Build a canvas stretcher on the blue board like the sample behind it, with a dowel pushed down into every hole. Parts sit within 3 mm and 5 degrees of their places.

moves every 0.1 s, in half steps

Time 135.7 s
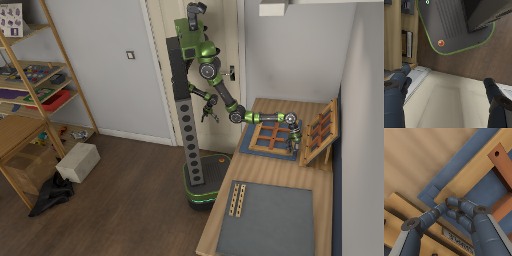C537 R624841612489599507453489588000t500491645i512508647m488502645e539783649 L489880769507600498404507526126t500575645i512426647m488426647e434774786

R497516501
hold
R497504501
hold
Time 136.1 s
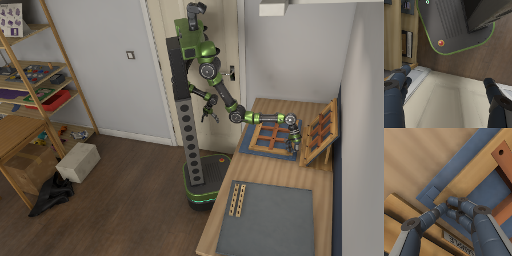C537 R624843611489599507453489588000t500492645i512508647m488502645e539783649 L489880770507600498404507526126t500575645i512426647m488426647e434774786

hold
R500498500
hold
hold
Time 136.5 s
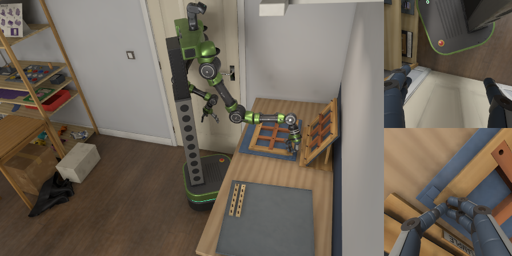C537 R624843611489599507453489588000t500492645i512508647m488502645e539783649 L489880769507600498404507526126t500575645i512426647m488426647e434774786

hold
hold
hold
hold
hold
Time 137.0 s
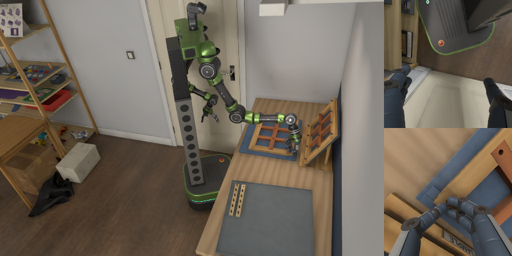C537 R624843611489599507453489588000t500492645i512508647m488502645e539783649 L489880770507600498404507526126t500575645i512426647m488426647e434774786

Rt500503499i500493497m500499500
Rt500501500i500498499m500499500
Rt500499500i500501500m500501500
Rt500498500i500502500m500503500
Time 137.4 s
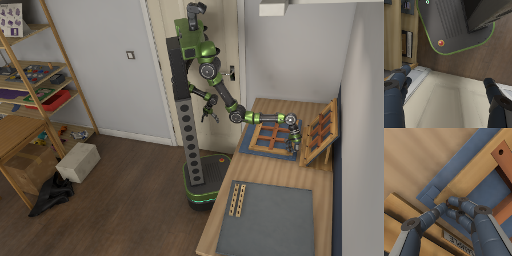C537 R624842611489599507453489588000t500491645i512510647m488502645e539783649 L489880770507600498404507526126t500575645i512426647m488426647e434774786

Rt500496500i500503500m500504500
Rt500495500i500505499m500506500
Rt500493500i500505499m500508501
Rt500493501i500503500m500507502
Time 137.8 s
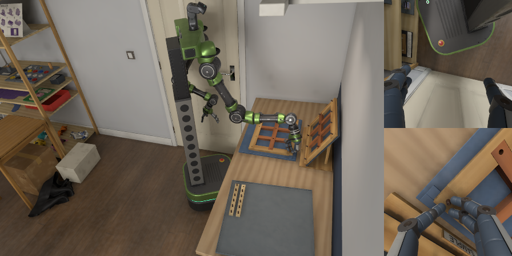C537 R624842611489599507453489588007t500487644i512514647m488508645e539783649 L489880770507600498404507526126t500575645i512426647m488426647e434774786

Rt500494501i500501500m500506501
R496500500t500495501
Rm500502500
hold
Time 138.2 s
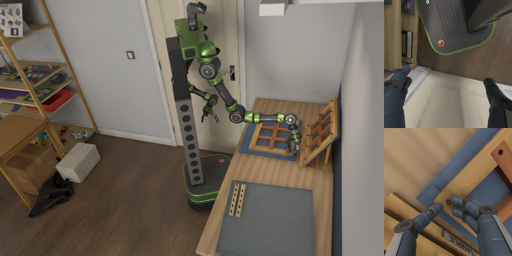C537 R624842612489599507453489588015t500482645i512515647m488514646e539783649 L489880770507600498404507526126t500575645i512426647m488426647e434774786

hold
Rt500497502
Rt500498502
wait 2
R498500499
R498488499
R495470497
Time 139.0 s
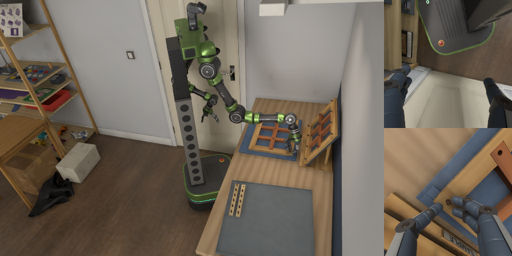C537 R624842611489599507453489588016t500481646i512515647m488514646e539783649 L489880770507600498404507526126t500575645i512426647m488426647e434774786

R479452488500504500500t500501500
R457444474500508500500t500503499
R425458457499512497500
R402478441497516496500t500502499
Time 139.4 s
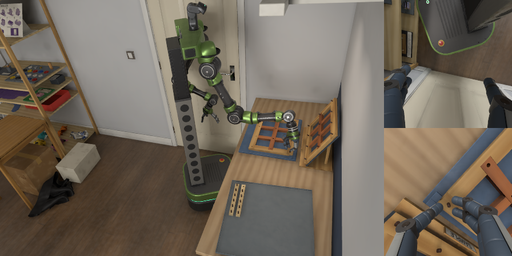C537 R618834607490599507456489589014t500483646i512515647m488514646e535785649 L489880770507600498404507526126t500575645i512426647m488426647e434774786

R386494433496520498500
R383498429496522498500t500501500
R381500428496522498500
R381500428496520498500
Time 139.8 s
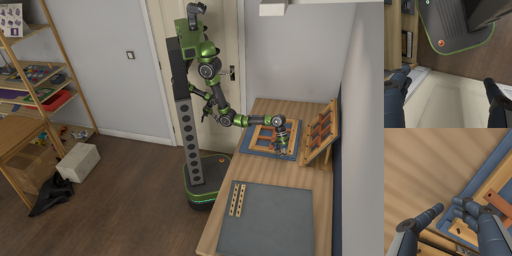C537 R598833595493600507468491594013t500484646i512515647m488514646e522789650 L489880769507600498404507526126t500575645i512426647m488426647e434774786

R381500428496520498500
R383500429496520498500
R383500429496520498500
R383500429495520497500
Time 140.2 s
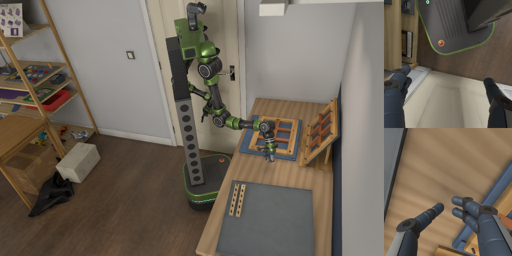C537 R578833583495600506479493598013t500484646i512515647m488514646e512791652 L489880769507600498404507526126t500575645i512426647m488426647e434774786

R384500427494520499500
R383500429494522499500
R384500427496522498500
R383500429496522498500
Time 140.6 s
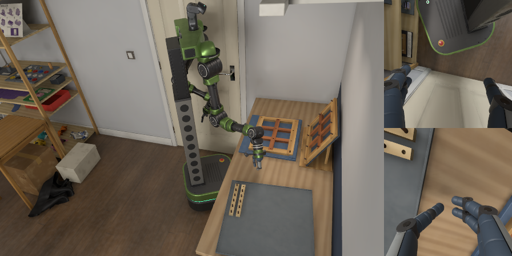C537 R558833570497600504492496600013t500484646i512515647m488514646e507792654 L489880769507600498404507526126t500575645i512426647m488426647e434774786

R383500429496520498500
R383502429495520497500
R385504430495520497500
R392510434496520500500
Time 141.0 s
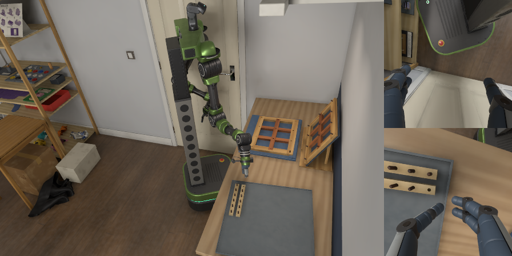C537 R537834557500600502504498600013t500484646i512515647m488514646e505792652 L489880769507600498404507526126t500575645i512426647m488426647e434774786

R417526451497514501500
R451540469497508501500
R478534487
R493518496
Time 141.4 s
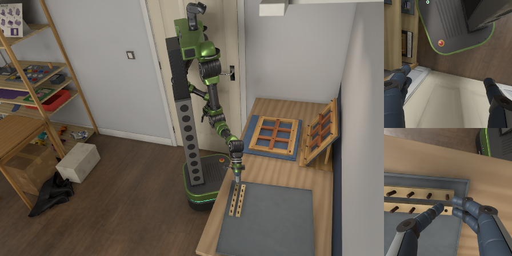C537 R526839550500600501511499599013t500484646i512515647m488514646e504791650 L489880769507600498404507526126t500575645i512426647m488426647e434774786

hold
hold
R499500502500502500500
hold
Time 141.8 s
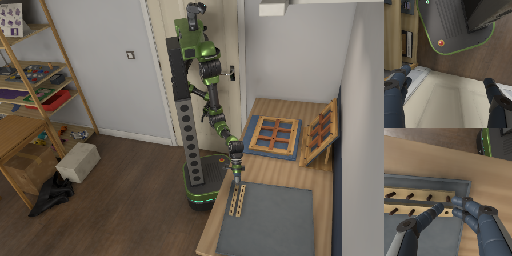C537 R526840550500600500511500599013t500484646i512515647m488514646e504791650 L489880769507600498404507526126t500575645i512426647m488426647e434774786

hold
R502508501
R502516501
R502522501
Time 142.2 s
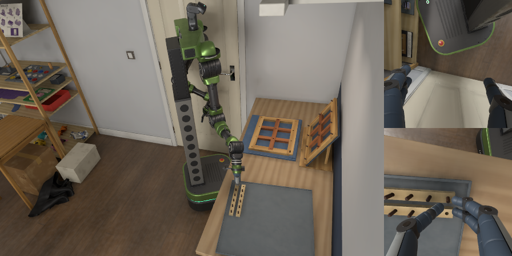C537 R526841550500600500512500599013t500484646i512515647m488514646e504791650 L489880769507600498404507526126t500575645i512426647m488426647e434774786

R502522501498500499500
R502516501
hold
hold
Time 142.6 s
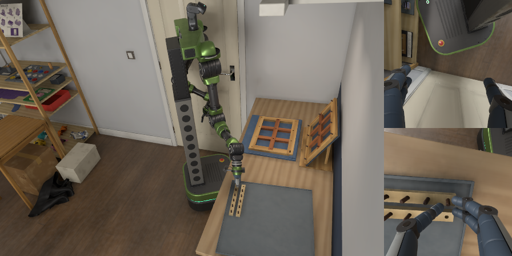C537 R526845550500600500512500599013t500484646i512515647m488514646e504791651 L489880769507600498404507526126t500575645i512426647m488426647e434774786

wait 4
R501498503
hold
hold
hold
Rt500505500i500496500m500497501
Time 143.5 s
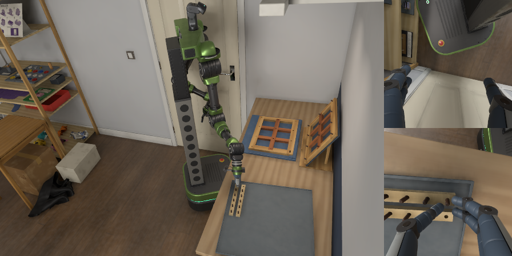C537 R526844550500600500512500599013t500484646i512515647m488514646e504792651 L489880769507600498404507526126t500575645i512426647m488426647e434774786

R500500500t500506500i500495500m500496501
Rt500506500i500495500m500495500
Rt500506500i500495500m500494500
R500496500t500505500i500495500m500494500
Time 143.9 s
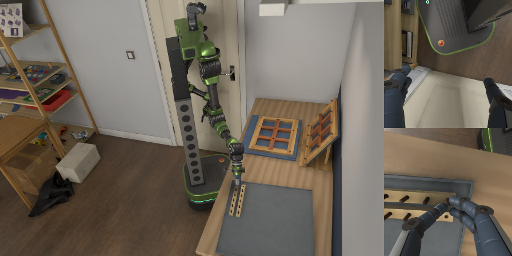C537 R526845550500600500512500599001t500491646i512510647m488508647e504791651 L489880769507600498404507526126t500575645i512426647m488426647e434774786

R499486502t500502499i500498499m500499499
R499472502t500504498i500496498m500498499
R501456503t500507496i500493497m500497498
R506446505500498500500i500492497
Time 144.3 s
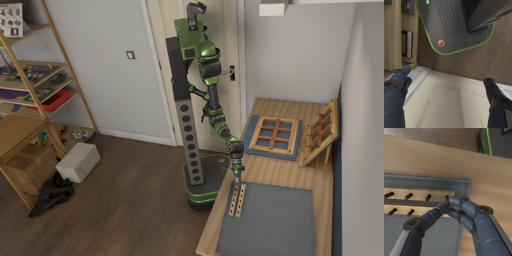C537 R526839550500600500512500599000t500493645i512510647m488505646e504792651 L489880769507600498404507526126t500575645i512426647m488426647e434774786

R529438523502496501500t500507497m500496498
R557436548502492501500i500491497
R588454574502488501500t500506498
R608476593502484501500i500491496
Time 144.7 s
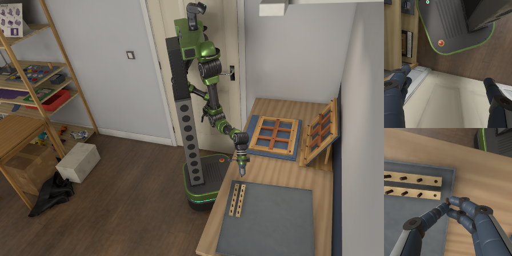C537 R537830559500600500506500600000t500494645i512510647m488504645e505792653 L489880769507600498404507526126t500575645i512426647m488426647e434774786

R617494602504482502500
R622498605504482502500
R622500605502482501500
R622500605503482499500
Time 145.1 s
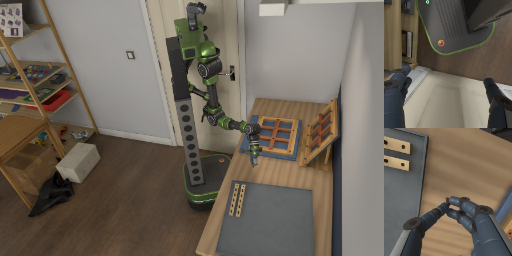C537 R558830577498600501495499600000t500494645i512510647m488504645e504792658 L489880769507600498404507526126t500575645i512426647m488426647e434774786

R622500605504482500500
R623500603504484500500
R625500604504484502500
R625500604502482501500
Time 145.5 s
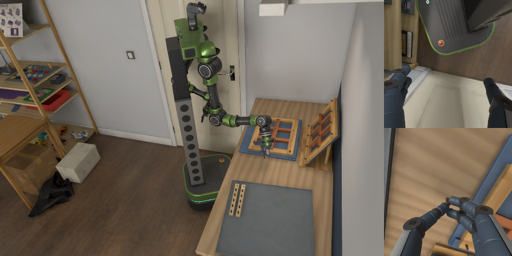C537 R580830595497600502485498599000t500494645i512510647m488504645e507792657 L489880769507600498404507526126t500575645i512426647m488426647e434774786

R622500605503482499500
R623500603503482499500
R623500603504484500500
R625500604504482500500
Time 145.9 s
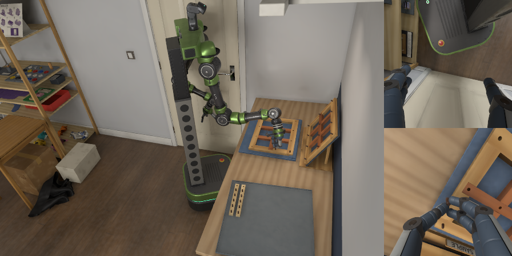C537 R602830613496600503475496597000t500494645i512510647m488504645e517791655 L489880770507600498404507526126t500575645i512426647m488426647e434774786

R622500605504482500500
R622498605503482499500
R618498600502484501500
R612500595502484501500
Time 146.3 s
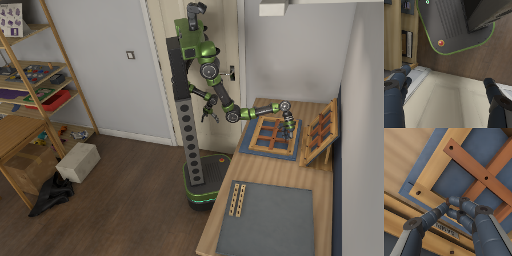C537 R623830631495600504465495593000t500494645i512510647m488504645e533787656 L489880770507600498404507526126t500575645i512426647m488426647e434774786

R588506574503488499500
R561512552503492499500
R529512528503496499500
R510506512t500503499i500492497m500500501
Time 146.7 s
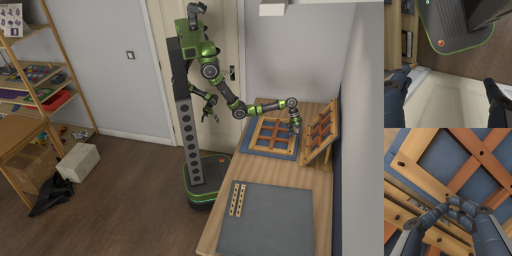C537 R634832640494600504460494592000t500494645i512510647m488504645e543782659 L489880770507600498404507526126t500575645i512426647m488426647e434774786

Rt500501500i500494498m500502501
hold
Rt500502499m500501500
hold
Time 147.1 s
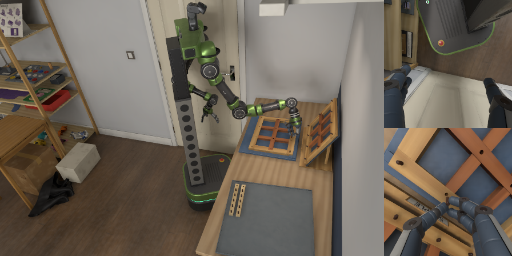C537 R634832640494600505460493592000t500492646i512510647m488505646e544782659 L489880770507600498404507526126t500575645i512426647m488426647e434774786

hold
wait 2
R496498498
hold
hold
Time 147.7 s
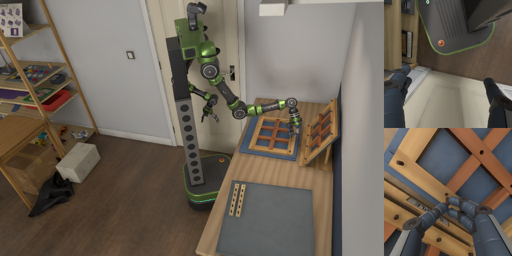C537 R634832640495600505460493592000t500492646i512510647m488505646e543782659 L489880770507600498404507526126t500575645i512426647m488426647e434774786

hold
R498512499498500499500
R498526499
R497532501
R497528501498500499500
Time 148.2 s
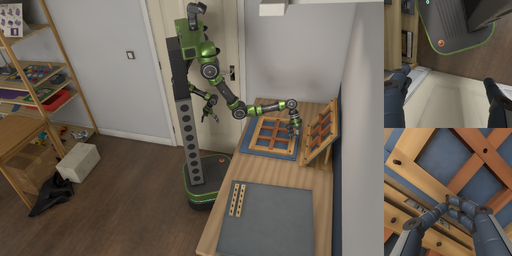C537 R634836640495600504460494592000t500492646i512510647m488505646e543782659 L489880770507600498404507526126t500575645i512426647m488426647e434774786

R499522502
R498518499
R498512499
hold
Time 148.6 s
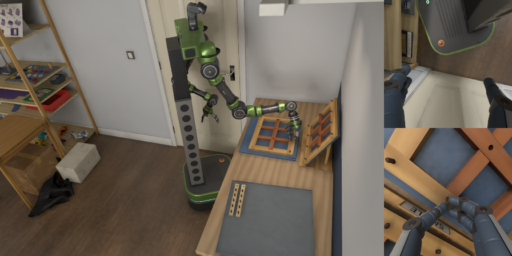C537 R634839640495600503460495592000t500492646i512510647m488505646e543782659 L489880770507600498404507526126t500575645i512426647m488426647e434774786

hold
hold
R497504501
R499512502
R499516502
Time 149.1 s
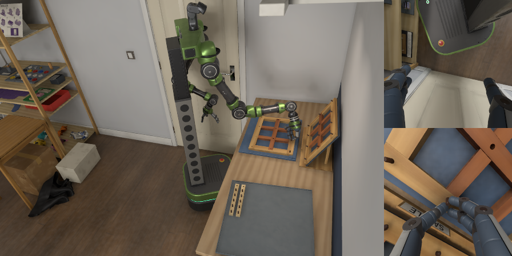C537 R634840640495600503460495592000t500492646i512510647m488505646e543782659 L489880770507600498404507526126t500575645i512426647m488426647e434774786

R499516502
R498510499
hold
Rt500503499
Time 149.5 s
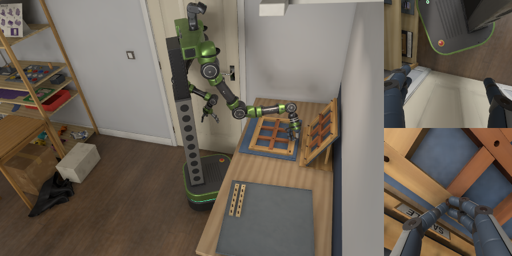C537 R634843640495600503460495592000t500493645i512510647m488505646e543782659 L489880770507600498404507526126t500575645i512426647m488426647e434774786

Ri500493497m500499499
Rt500504498m500498499
Rt500505498i500492496
Rt500504499i500494498
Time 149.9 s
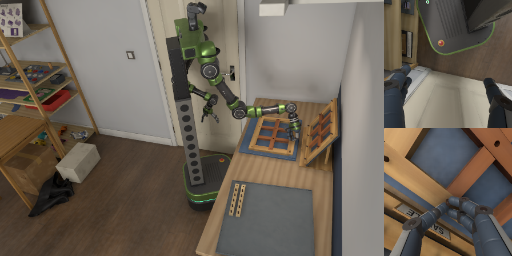C537 R634843640495600503460495592000t500493645i512510647m488504645e543782659 L489880770507600498404507526126t500575645i512426647m488426647e434774786

Rt500501500i500498500m500499500
Rt500499500i500501500m500501500
Rt500497500i500502500m500503500
Rt500496500i500503499m500505500
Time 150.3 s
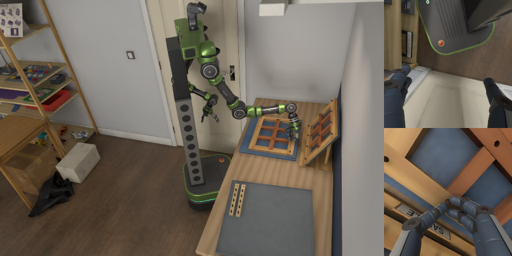C537 R634843640495600503460495592000t500492645i512512647m488506645e543782659 L489880770507600498404507526126t500575645i512426647m488426647e434774786

Rt500495500i500504499m500506500
Rt500491501i500504500m500506501
Rt500491501i500501500m500505501
Rt500492501m500504501
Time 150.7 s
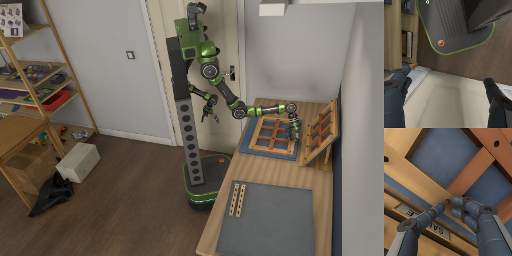C537 R634843640495600503460495592011t500485645i512515647m488512646e543782659 L489880770507600498404507526126t500575645i512426647m488426647e434774786

Rt500494501
R498498499t500495501
R498486499
R496470498t500497501
R485450486501502498500t500501501
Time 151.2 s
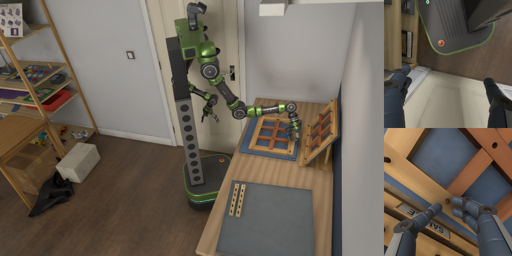C537 R634841640495600503460495592017t500480646i512515647m488514646e543783659 L489880770507600498404507526126t500575645i512426647m488426647e434774786

R467442468499504497500t500503500
R437456438498508499500t500504500
R410476411498512499500
R395494393500516500500
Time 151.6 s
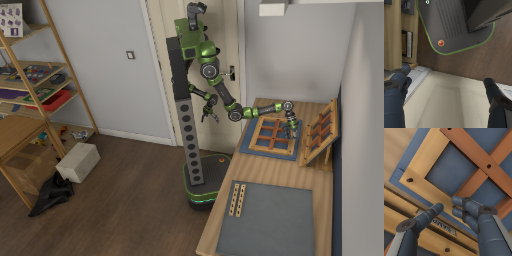C537 R625833631496600503464496593013t500484646i512515647m488514646e535786657 L489880770507600498404507526126t500575645i512426647m488426647e434774786

R388500387498518499500
R388500387498518499500
R387500389498516499500
R387498389498516499500
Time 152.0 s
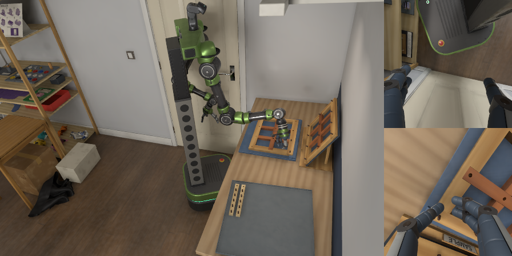C537 R606833611498600503474496596013t500484646i512515647m488514646e521790654 L489880769507600498404507526126t500575645i512426647m488426647e434774786

R387500389497516501500
R388500387497516501500
R388500387497516501500
R390500388496516498500
